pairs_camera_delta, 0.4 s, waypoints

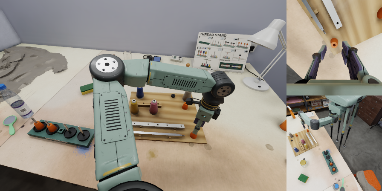R 252 144 590, -1 74 67, 55 -56 62, 46. Base. Camera 1345, 0 -74 -67

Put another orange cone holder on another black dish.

position x=+1 y=+28 z=+24 rotation rx=+0.2 ry=+0.3 rz=-0.3 | base forward=+0 left=+0 turn_left=+0.0
